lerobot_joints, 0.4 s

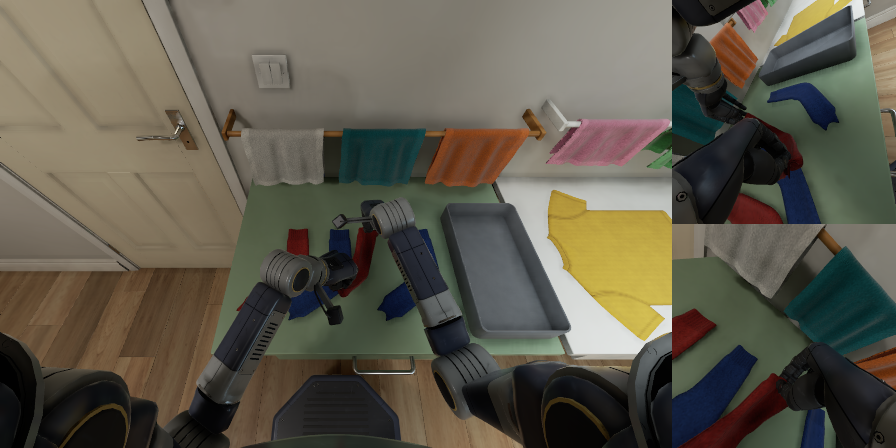R joints 1 18 -22 87 -4 -68 18, 531 -87 918, -1 0 -100, 100 8 -1, 0, tips 17 49 120, 16 61 126, 4 54 124, -13 52 122, -28 54 110. L joints -3 -2 -26 106 14 -71 -24, 364 -13 917, 0 0 -100, -62 79 0, 0, tips 13 -53 119, 18 -58 126, 3 -55 124, -12 -51 122, -28 -53 110. Torso joints 709. Base. Head 0 55. Camera 105 -1 1559, 57 0 -82, 0 -100 0
{"right_j1.pos": 0.9, "right_j2.pos": 17.5, "right_j3.pos": -21.8, "right_j4.pos": 87.2, "right_j5.pos": -4.1, "right_j6.pos": -68.3, "right_j7.pos": 17.7, "right_grip.pos": 0, "right_thumb_x.pos": 17.3, "right_thumb_y.pos": 49.1, "right_thumb_z.pos": 120.4, "right_index_x.pos": 15.9, "right_index_y.pos": 61.1, "right_index_z.pos": 126.0, "right_middle_x.pos": 4.4, "right_middle_y.pos": 54.5, "right_middle_z.pos": 123.6, "right_ring_x.pos": -12.5, "right_ring_y.pos": 52.3, "right_ring_z.pos": 121.7, "right_little_x.pos": -27.8, "right_little_y.pos": 54.3, "right_little_z.pos": 109.5, "left_j1.pos": -2.9, "left_j2.pos": -1.7, "left_j3.pos": -25.6, "left_j4.pos": 106.3, "left_j5.pos": 13.9, "left_j6.pos": -70.8, "left_j7.pos": -24.2, "left_grip.pos": 0, "left_thumb_x.pos": 13.4, "left_thumb_y.pos": -53.2, "left_thumb_z.pos": 119.0, "left_index_x.pos": 17.7, "left_index_y.pos": -57.7, "left_index_z.pos": 125.6, "left_middle_x.pos": 3.4, "left_middle_y.pos": -54.5, "left_middle_z.pos": 124.3, "left_ring_x.pos": -12.5, "left_ring_y.pos": -50.9, "left_ring_z.pos": 121.8, "left_little_x.pos": -28.1, "left_little_y.pos": -52.9, "left_little_z.pos": 109.6, "t1.pos": 708.5, "forward.pos": 0.0, "left.pos": 0.0, "turn_left.pos": 0.0, "pan.pos": 0.0, "tilt.pos": 55.0}

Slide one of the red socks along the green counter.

{"right_j1.pos": -4.9, "right_j2.pos": 20.6, "right_j3.pos": -23.8, "right_j4.pos": 84.8, "right_j5.pos": -6.8, "right_j6.pos": -69.7, "right_j7.pos": 25.1, "right_grip.pos": 0, "right_thumb_x.pos": 19.4, "right_thumb_y.pos": 72.2, "right_thumb_z.pos": 106.7, "right_index_x.pos": 19.4, "right_index_y.pos": 37.6, "right_index_z.pos": 116.7, "right_middle_x.pos": 4.9, "right_middle_y.pos": 49.4, "right_middle_z.pos": 121.3, "right_ring_x.pos": -12.6, "right_ring_y.pos": 52.2, "right_ring_z.pos": 121.7, "right_little_x.pos": -27.7, "right_little_y.pos": 54.2, "right_little_z.pos": 109.6, "left_j1.pos": 1.8, "left_j2.pos": -4.9, "left_j3.pos": -19.8, "left_j4.pos": 110.3, "left_j5.pos": 19.3, "left_j6.pos": -74.8, "left_j7.pos": -34.3, "left_grip.pos": 0, "left_thumb_x.pos": 19.6, "left_thumb_y.pos": -73.2, "left_thumb_z.pos": 106.2, "left_index_x.pos": 19.4, "left_index_y.pos": -37.0, "left_index_z.pos": 116.5, "left_middle_x.pos": 4.4, "left_middle_y.pos": -46.8, "left_middle_z.pos": 120.7, "left_ring_x.pos": -12.5, "left_ring_y.pos": -51.5, "left_ring_z.pos": 121.8, "left_little_x.pos": -28.0, "left_little_y.pos": -52.9, "left_little_z.pos": 109.6, "t1.pos": 708.5, "forward.pos": -0.2, "left.pos": 0.0, "turn_left.pos": 0.0, "pan.pos": 0.0, "tilt.pos": 55.0}
